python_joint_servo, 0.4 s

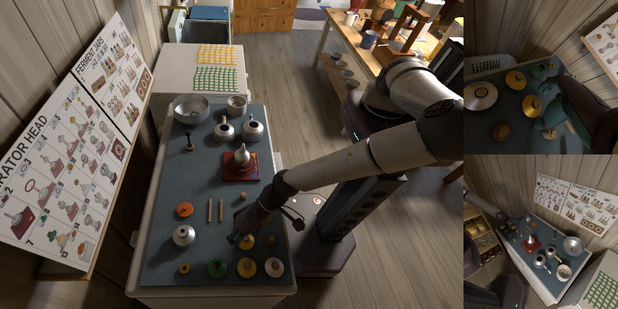R joints -68 74 -38 102 -30 -30 69, 482 305 61, 1 0 -100, 88 48 1, 67, tips 15 6 125, 24 87 126, 7 88 125, -10 40 66, -21 39 59. Torso joints 883. Base. Camera 562 585 801, -4 -64 -77, -100 1 4
arm.servo_j([-1.179, 1.288, -0.667, 1.781, -0.528, -0.520, 1.199])
arm.gripper.move(0.067)
arm.move_thumb(0.015, 0.006, 0.125)
arm.move_index(0.024, 0.087, 0.126)
arm.move_middle(0.007, 0.088, 0.125)
arm.move_ring(-0.010, 0.040, 0.066)
arm.move_little(-0.021, 0.039, 0.059)
torso.move(0.883)
base.move(0.000, 0.000, 0.000)

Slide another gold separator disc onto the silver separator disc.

arm.servo_j([-1.177, 1.313, -0.666, 1.766, -0.510, -0.527, 1.194])
arm.gripper.move(0.066)
arm.move_index(0.023, 0.087, 0.126)
arm.move_middle(0.007, 0.087, 0.125)
arm.move_ring(-0.010, 0.040, 0.065)
